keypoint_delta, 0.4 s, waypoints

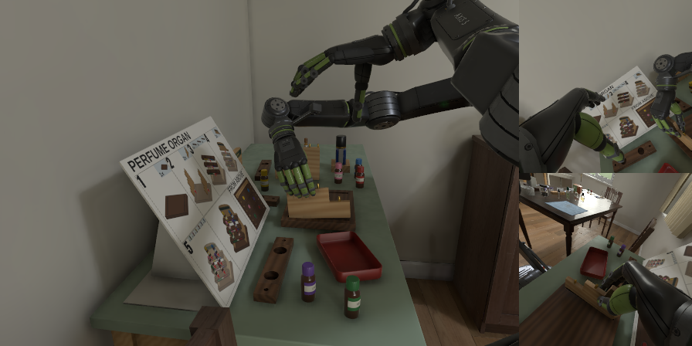R 107 309 790, 33 94 -9, -5 -8 -100, 6, tips 15 36 125, 21 58 126, 4 56 125, -12 53 122, -28 53 109. L 120 82 642, -37 91 20, 87 41 -26, 96, tips 15 12 123, 21 -106 124, 4 -106 125, -13 -107 122, -28 -104 102. Base. Camera 1185, -1 31 95, 100 4 0

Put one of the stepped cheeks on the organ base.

R502507500491503495492504507t499509497i500496499m500498499r500498499l500500500 L500500500500500500500500500t500500500
